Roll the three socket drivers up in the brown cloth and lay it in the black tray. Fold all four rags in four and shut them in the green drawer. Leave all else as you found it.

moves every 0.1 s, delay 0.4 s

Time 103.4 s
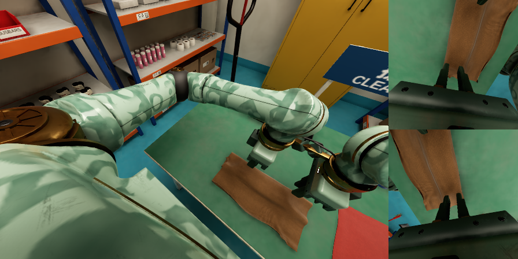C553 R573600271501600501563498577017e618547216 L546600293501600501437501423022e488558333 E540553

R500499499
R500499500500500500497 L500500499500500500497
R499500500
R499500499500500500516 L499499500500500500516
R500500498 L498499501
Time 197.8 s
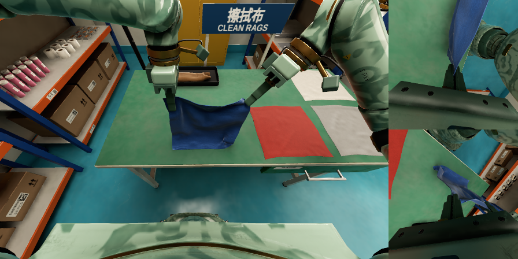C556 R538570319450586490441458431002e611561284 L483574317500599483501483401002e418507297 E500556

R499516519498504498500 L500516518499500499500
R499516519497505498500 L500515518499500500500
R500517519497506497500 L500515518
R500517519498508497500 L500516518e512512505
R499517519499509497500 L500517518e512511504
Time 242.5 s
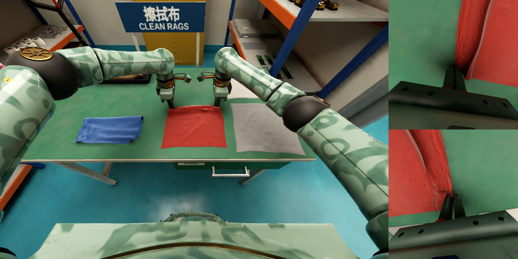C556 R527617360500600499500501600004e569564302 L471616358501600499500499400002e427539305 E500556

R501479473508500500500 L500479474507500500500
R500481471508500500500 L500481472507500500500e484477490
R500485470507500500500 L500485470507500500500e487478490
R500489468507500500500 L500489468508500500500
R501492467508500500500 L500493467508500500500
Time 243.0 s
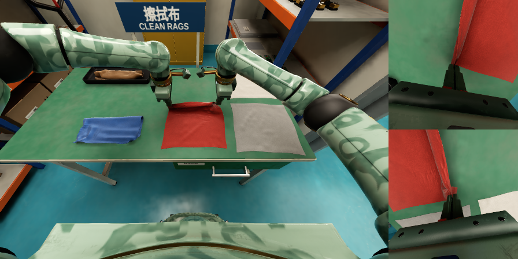C556 R528604352501599514499486599002e582561300 L471603350500599514500514401002e416526302 E500556

R501496467508500500500 L499495467508500500500
R500501468508500500500 L499501467508500500500
R500506468508500500500 L500507468508500500500
R501511469509500500500e507512492 L500511469508500500500
R501514470509500500500 L500513470509500501500
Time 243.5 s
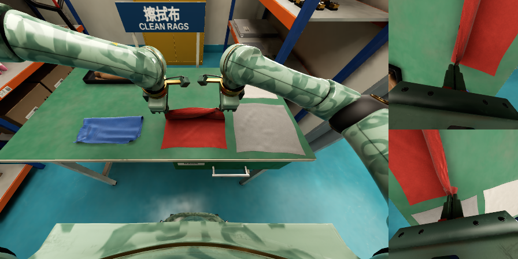C556 R528596336501596529500471596002e593558297 L471596334500596529500529404002e409516296 E500556

R500516473510500500500 L499517472509500501500
R500519475510500499500 L499520475509500500500
R500523479509500500500 L500524479509500500500
R500526483507500500500 L500525483507500500500
R501523490 L500522489504500500500e510530508
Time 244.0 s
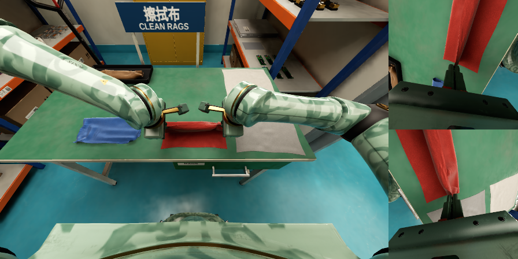C556 R528600319500590544500456590002e598562293 L471600317500589545500545411002e409514296 E500556

R500516496 L500517495e498529504
R500509499 L499509499e496519500
Le498506499
L500499499
L500500499
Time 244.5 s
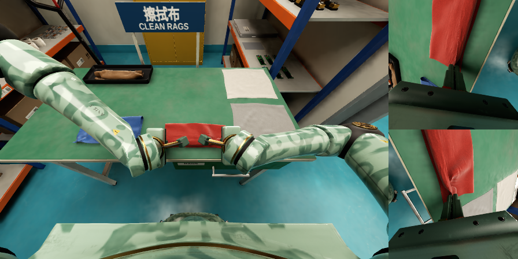C556 R528612309501582557499443582002e598573288 L471612307500582557500557418002e418526303 E500556

hold
hold
R500499499501500500510 L500499500501500500510
hold
hold
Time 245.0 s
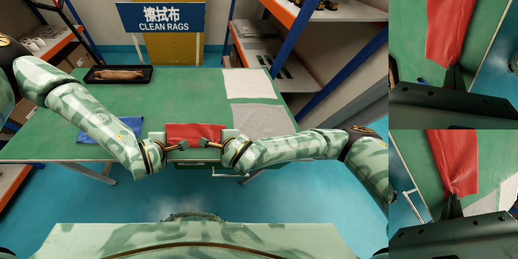C556 R528615309501583556499444583002e598574287 L471615307500582557500557418002e417531303 E500556

hold
hold
hold
hold
hold
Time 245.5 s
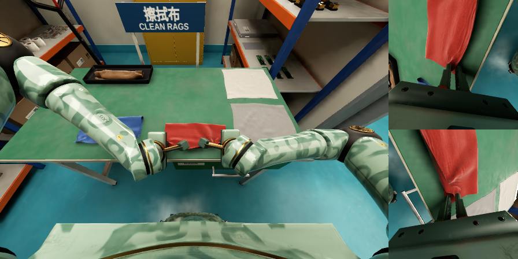C556 R528615309501582557499443582012e598574287 L471614307500582557500557418012e417531303 E500556

R500498499497500501500 L500498498496500500500
R500497497493500501500 L500497495493499500500
R501497490489500501500 L499496489489499500500
R501497485487500500500 L499497485487500500500
R500496485486500500500 L500496486486500500500
R500494489486500500505 L500494489485500500505
R500490493485500499500 L500490493485500500500
R500486496485500499504 L500485496486500500504
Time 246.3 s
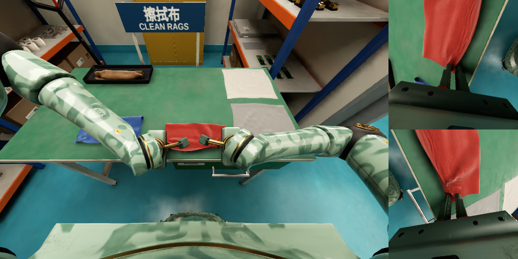C556 R528614307500587549500451587012e599572287 L471614305499587549500549413012e415528302 E500556

R500483499487500500500 L500483499487500500500
R500482501489500500500 L500483501489500500500
R500486501492500500500e499490505 L500486502492500500500
R500490501494500500500 L500490502495500500500
R500495500 L500495501497500500500
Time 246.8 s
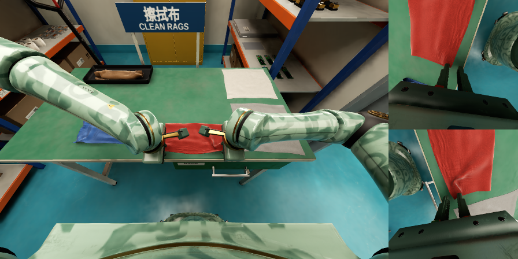C556 R528610302500597524500476597019e599564292 L471609300500597524500524403019e409522298 E500556

R500498500 L500498500
hold
hold
hold
hold
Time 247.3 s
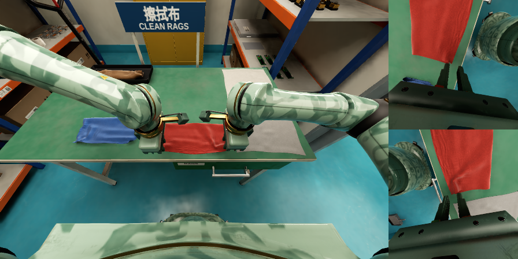C556 R528603302500599510500490599019e599558294 L471603300500599510500510401019e406517296 E500556

R500500510499500500500 L501500511
R500501522498500500503 L501500524499500500503
R500502535497500500500 L501501537497500500500
R499501543497500500500 L501502545497500500500
R499501546497500500500e486506505 L502502548497500500500
R500501546498500500503 L502502548498500500503
R500501546498500500500 L502501549498500500500
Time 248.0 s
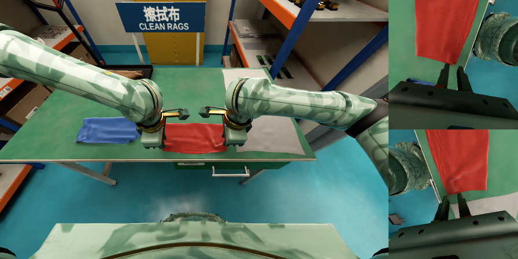C556 R528603307500600509500491600022e598559294 L471603305500600509500509400023e406518296 E500556

R499501547498500500500 L502501549498500500500
R499501547498500500500 L502502549498500500500
R500500545498500500500 L502502547498500500503
R500500536498500500500 L501501537498500500500
R499500525499500500503 L501500526
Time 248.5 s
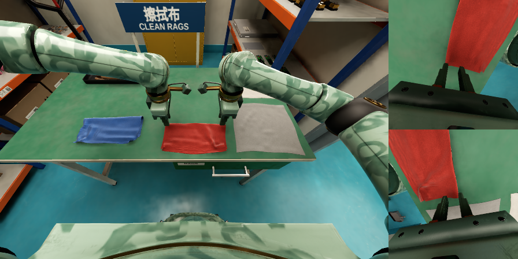C556 R528605332500600502500498600025e590561298 L472604331500600502500502400025e411524300 E500556

R499499512 L501500513
hold
R500499500
L500499500500500500500
hold
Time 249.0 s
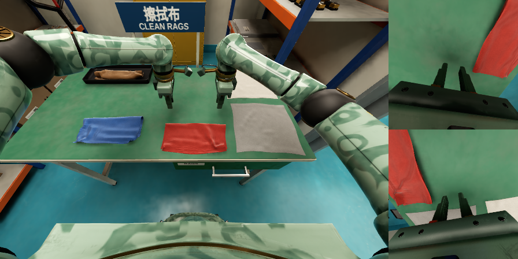C556 R528606352500600496500504600027e576559302 L472605352500600497500497400028e423532304 E500556

hold
L500499499
hold
hold
B500497500
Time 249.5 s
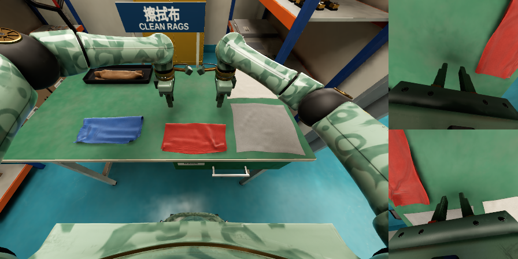C556 R528605354500600497500503600028e576559303 L473605354500600497500497400028e424533305 E500556

B501489500
B502478500
B503467500
B504456500
B504447500
B504441501
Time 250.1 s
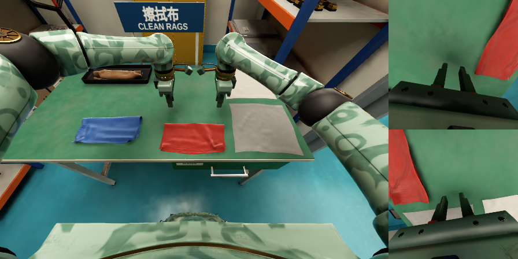C556 R528605354500600497500503600028e575559303 L473605354500600497500497400028e424533305 E500556

B505438501
B506436500
B506435500
B505437500
B504443500
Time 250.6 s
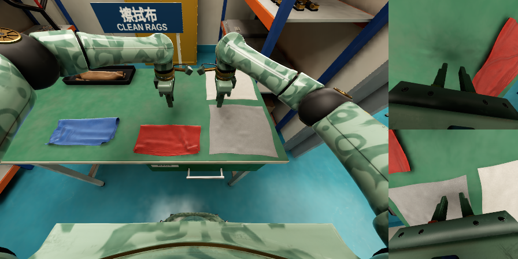C556 R528605354500600497500503600028e572559302 L473605354500600497500497400028e421533304 E500556

B504450500
B504458500
B503468500
B501480500
B500491500
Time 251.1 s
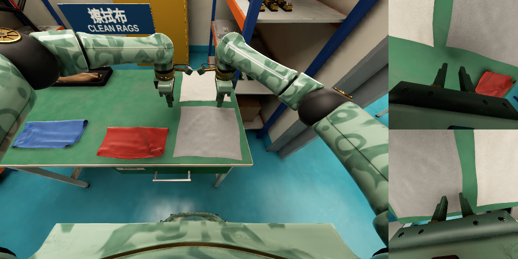C556 R527605354500600497500503600028e572559303 L472605354500600497500497400028e421533304 E500556

hold
hold
hold
hold
hold
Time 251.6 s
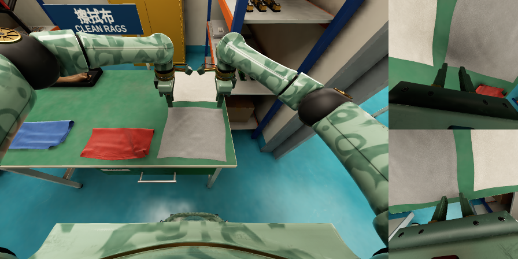C556 R528605354500600497500503600028e575559303 L472605354500600497500497400028e424533305 E500556

hold
R502505501 L500505503
R505512502 L500511506
R506519504 L500518508
R505523504 L500522508
R502520502 L501520505
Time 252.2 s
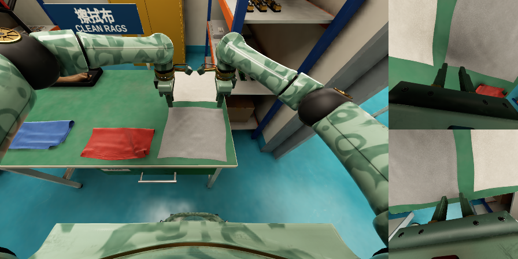C556 R528605354500600497500503600028e576559303 L473605354500600497500497400028e424533305 E500556

R500514501 L500514502
R500506501 L500506500
hold
hold
L500500499
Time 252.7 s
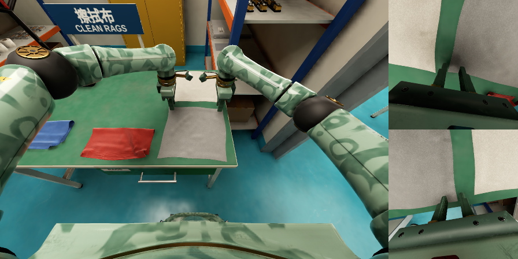C556 R530615355500600497500503600028e575564301 L473615357500600497500497400028e428540305 E500556

hold
R500500499 L500501499
R500501499 L500501499
R500502499 L500502499
R500502499 L500502500
R500502499 L500502500
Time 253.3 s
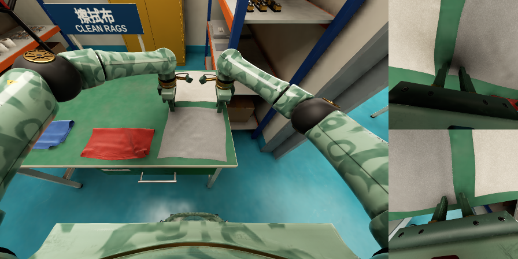C556 R530617356500600497500503600028e574565301 L473617357500600497500497400028e429541305 E500556

R500502500
R500503500
R500502499500500500495 L500502499500500500496
hold
R500502498501501500496 L500502498500500500496
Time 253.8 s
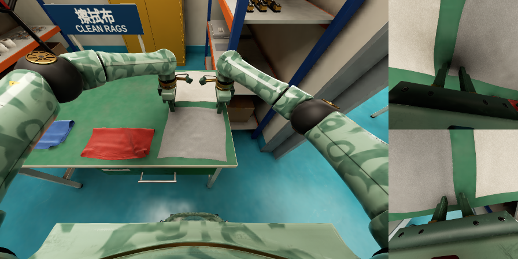C556 R530618356500600497500503600028e574565301 L473617358500600497500497400028e429542306 E500556

R500502497 L500502497
R500502497500500500496 L500502497500500500495
R500502497 L500502497
R500502497500500500496 L500502497500500500495
R501502497 L499502497
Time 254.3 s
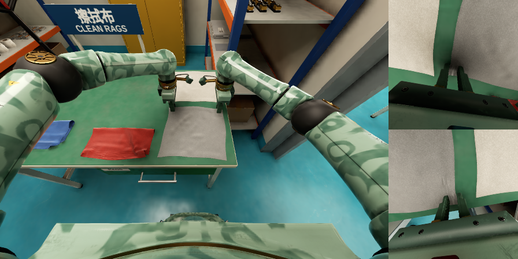C556 R530618355500600498500502600019e574565301 L473617357500600497500497400020e429542306 E500556

R501502497500500500493 L499502497500500500494
R501502496500500500493 L499502496500500500494
R500502495500500500495 L499502495500500501495
R500502496 L499502496
hold
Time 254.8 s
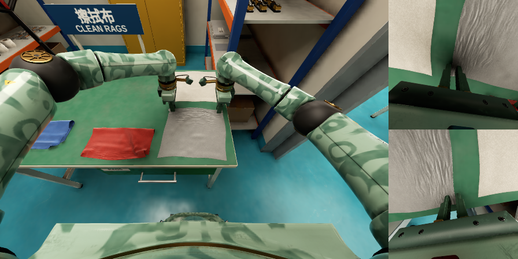C556 R530618354500600498500502600006e576566301 L473617356500600497500497400004e428541306 E500556

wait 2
R501500499
R501499500
R500497501
R499495501500500500510
R499493500500500500508
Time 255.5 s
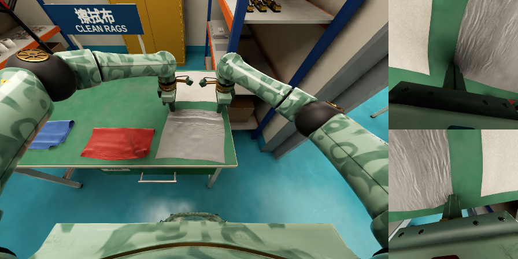C556 R530618353500600498500502600000e577566300 L473617355500600498500498400002e426541305 E500556

R500493499500499500520
R500494499
R499495499500500500514
R499496499
R500497499501500500500
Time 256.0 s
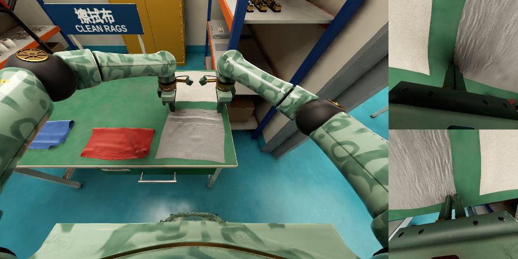C556 R530616353500600498500502600007e577565300 L473617354500600498500498400002e426541305 E500556

hold
hold
hold
R499502500
R498504500
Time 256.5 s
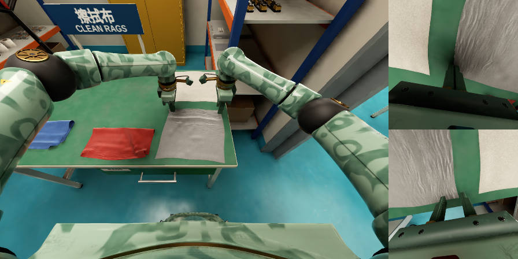C556 R530614352500600499500501600034e578564301 L473617354500600498500498400002e426541305 E500556

R496506500
R496507501501501499500
R497506501
R498504500
hold
hold
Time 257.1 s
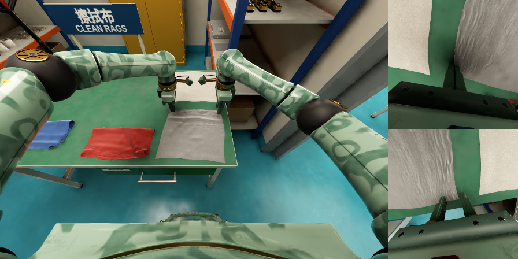C556 R529615352500600499500501600034e577565300 L473617354500600498500498400002e426541305 E500556

hold
R500500500
R500502500
R500503500
R500502500
R500503500
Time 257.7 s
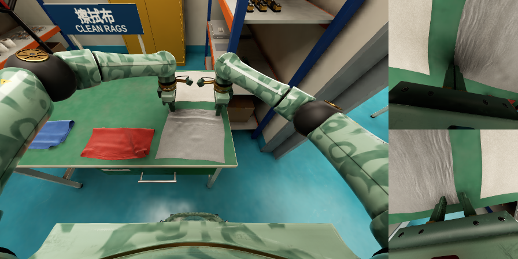C556 R528617353501600500501500600034e576566300 L473617354500600498500498400002e426541305 E500556

hold
R500502500
hold
R500502499500500500495
R500502498
R500502498501500500496
R500502497
R500503497500500500495
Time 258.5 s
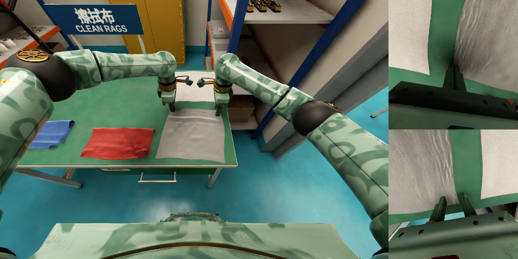C556 R528618353501600499501501600034e576566300 L473617355500600498500498400002e426541305 E500556

R500503497
R500503497500500500496
R500503496
R501503497500500500496
R501503497
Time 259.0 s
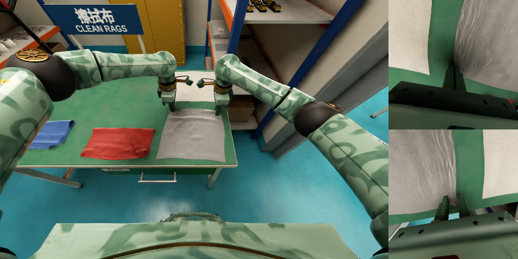C556 R528618352501600500501500600020e576566300 L473617355500600498500498400002e426541305 E500556

R500503496500500500494
R500503494500500500494
R500503495
hold
R500503498
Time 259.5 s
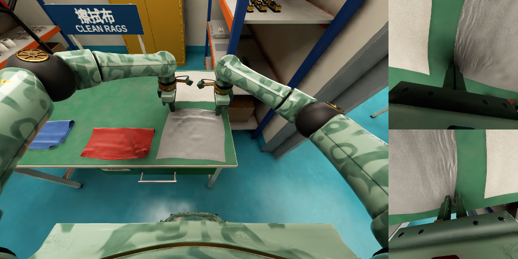C556 R528618351501600500501500600012e578567300 L473617355500600498500498400002e427541305 E500556

hold
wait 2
R501496498500499500500 L500495498502500499500
R501488497502499500500 L499487497504501499500
R500479493504500501500 L499477493506501500500
R499475489506500501500 L499472487507500500500
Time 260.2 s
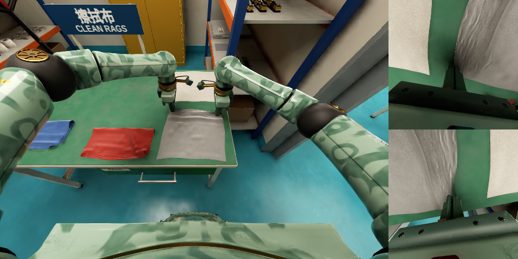C556 R528618349501600500501500600003e579567299 L473617354500600498500498400002e426541305 E500556

R500476484506500500500 L498473482507500500500
R499480481506500500500 L498477479506500500500
R499482479506500500500 L498480476505500500500
R499484477506500500500 L498482474505500500500
R499486476506500500500 L498485472506500500500
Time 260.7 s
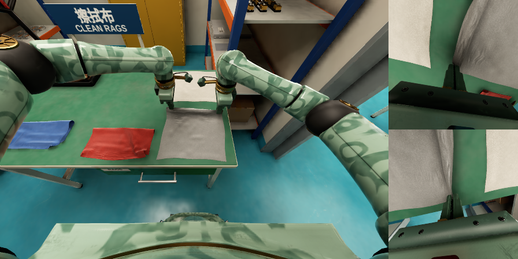C556 R528610346500600506500494600003e583564299 L472609351500600506500506400002e419533304 E500556

R499489475506500500500 L497488471506500500500
R499492473506500499500 L497491470506500500500e489483491
R499494473506500499500 L497493470506500500500e492485492
R499498473506500500500 L498497469506500500500
R499501473506500500500e506504495 L497502469506500500500
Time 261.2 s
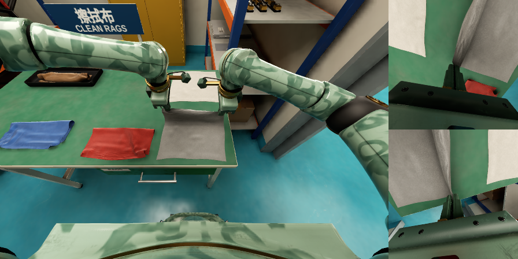C556 R527601335499598518500482598003e592559297 L472598338500598519500519402002e409523299 E500556

R499506473506500500500e504507496 L497507470506500500500
R499509475507500500500 L497510471507500500500
R500512476507500500500 L498513472507500501500
R500512477507500500500 L498514474507500501500
R500510482506500499500 L498512480506500500500
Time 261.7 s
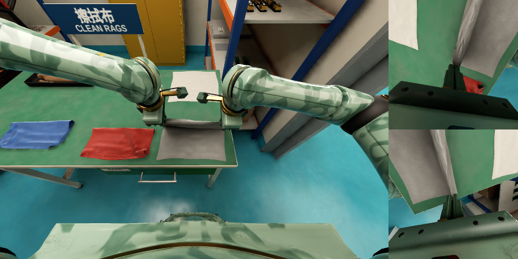C556 R526599320500595530500470595003e596558295 L470596322501595531500531405002e404517295 E500556

R500508489504500499500 L498509487504500500500
R500505495502500500500 L499506494
R500501498 L499502498
hold
R500500500500500499500
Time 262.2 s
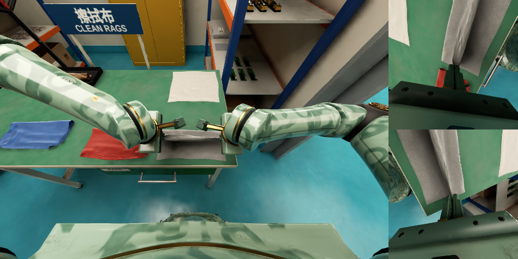C556 R526604308499590543500457590003e596562294 L470602308501590543500543410002e406519297 E500556

R501500501
hold
R501500500 L500500500
R500501497 L499503497501499501500
R500504494 L499507493
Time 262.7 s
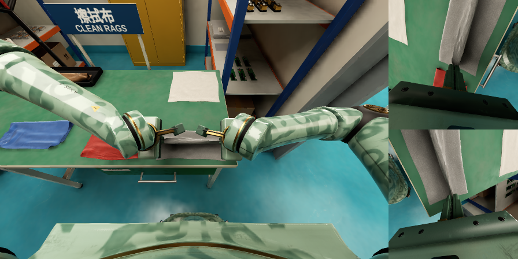C556 R525605306499590544500456590003e596563294 L470603306501590544499544410002e407520297 E500556

R499508491501500499500 L499511489501499501500
R499511489 L499514487
R500514488500500499500 L499516487
R500516489499501499500 L499517489499500501500
R500513493e499513494 L500514492
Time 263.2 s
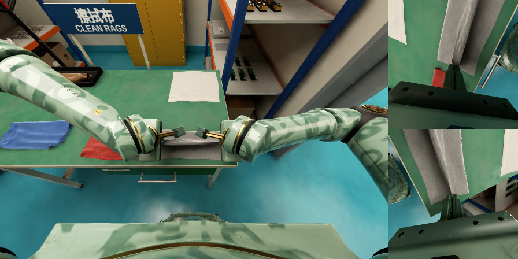C556 R525606305499590544500456590003e596564294 L470605305501589545500545411002e409521298 E500556

R500509496499500500500 L499510495499499501500
R501505497 L499505497
hold
hold
hold
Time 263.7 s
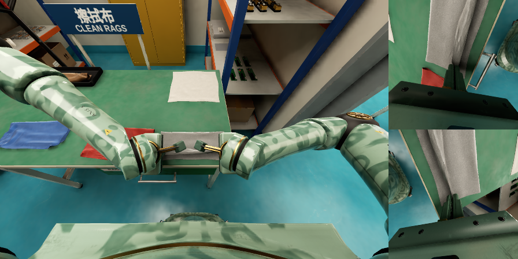C556 R525614300501590544500456590003e594569292 L470613299500589545500545411002e413528301 E500556

R500499500500500500509 L500500499500500500510
hold
hold
L500499500
hold
hold
